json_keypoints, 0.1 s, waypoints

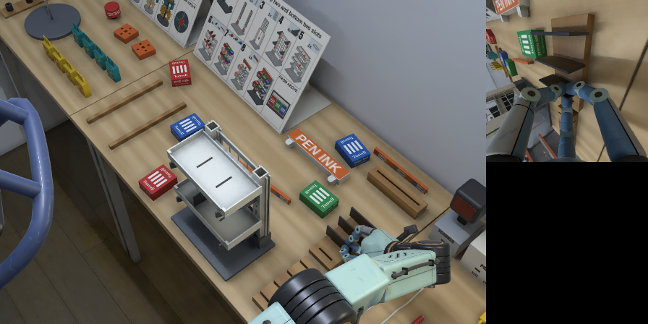R 650 124 895, 1 71 -71, -50 -61 -61, 0, tips 0 -7 145, 5 1 145, -9 5 147. Base. Camera 45 -247 2062, 39 48 -79, 77 -64 -1
{"arm": {"points": [649.2, 39.7, 980.3, 654.8, 130.5, 901.4, 644.8, 118.3, 889.1], "thumb": [0.0, -7.5, 145.3], "index": [5.3, 1.5, 145.4], "middle": [-8.9, 4.8, 146.6]}, "base": [0.0, 0.0, 0.000]}

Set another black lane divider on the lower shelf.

{"arm": {"points": [649.5, 39.0, 980.9, 666.3, 143.2, 915.4, 634.1, 104.1, 876.2], "thumb": [0.0, 21.5, 122.8], "index": [-30.2, -17.3, 108.0], "middle": [29.4, -17.1, 107.9]}, "base": [0.1, 0.1, 0.000]}
